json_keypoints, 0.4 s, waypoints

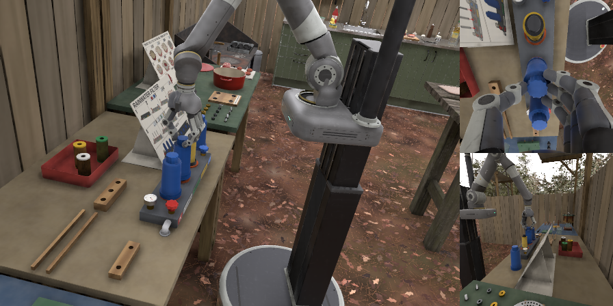R 515 23 214, 0 0 -100, -94 34 0, 36, tips 0 -29 175, 30 21 177, 0 31 178, -30 22 177. Base. Camera 476 1195 813, -10 -87 -48, -99 5 12
{"arm": {"points": [515.1, 23.6, 333.9, 541.6, 13.9, 214.0, 488.9, 33.0, 213.9], "thumb": [0.0, -28.8, 175.3], "index": [30.3, 21.5, 176.6], "middle": [0.0, 30.5, 177.9], "ring": [-30.3, 22.5, 177.0]}, "base": [0.0, 0.0, 0.000]}

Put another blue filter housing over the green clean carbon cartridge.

{"arm": {"points": [514.2, 22.0, 333.0, 521.4, 2.5, 213.1, 507.1, 41.2, 213.0], "thumb": [0.0, -20.9, 173.4], "index": [30.3, 21.9, 176.7], "middle": [0.0, 21.1, 176.2], "ring": [-30.3, 22.7, 177.1]}}
